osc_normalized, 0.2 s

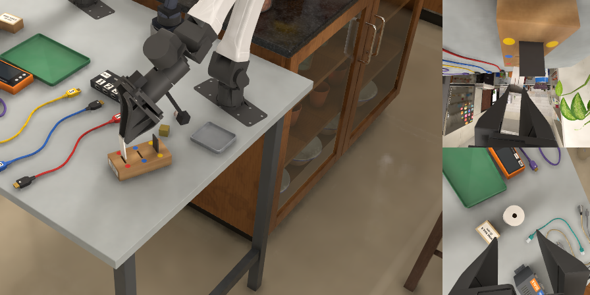R 351 -333 926, 33 30 -90, 94 -13 30, 75. L 388 320 884, 84 -11 -54, 24 96 17, 24. Camera 1087 1281 1912, -54 -52 -66, -73 68 5

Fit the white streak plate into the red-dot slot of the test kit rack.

[0.000, 0.000, 0.000, 0.000, 0.000, 0.000, -1.00, 0.000, 0.009, -0.008, -0.001, 0.007, 0.001, 0.49]
